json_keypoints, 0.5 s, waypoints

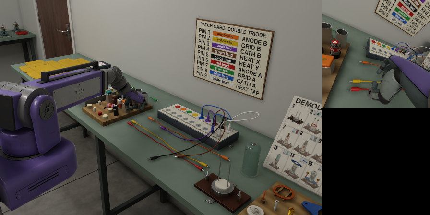R 627 122 87, 3 13 -99, 80 -59 -5, 8, tips 18 29 104, 18 67 105, 6 36 86, -9 31 78, -18 32 70. Base. Camera -275 -760 708, 70 57 -43, 63 -78 1
{"arm": {"points": [623.1, 107.1, 205.6, 615.9, 130.6, 87.3, 638.2, 114.2, 86.0], "thumb": [18.0, 28.8, 104.2], "index": [17.8, 66.8, 105.2], "middle": [5.9, 36.3, 86.4], "ring": [-9.0, 30.9, 78.0], "little": [-18.4, 32.4, 70.0]}, "base": [0.0, 0.0, 0.000]}

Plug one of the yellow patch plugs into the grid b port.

{"arm": {"points": [638.3, 138.4, 162.3, 638.1, 164.8, 44.4, 653.9, 141.6, 42.5], "thumb": [18.0, 28.7, 104.2], "index": [17.7, 67.0, 105.1], "middle": [5.8, 36.6, 86.6], "ring": [-9.1, 30.9, 77.6], "little": [-17.7, 32.5, 69.6]}, "base": [-0.1, -0.1, 0.000]}
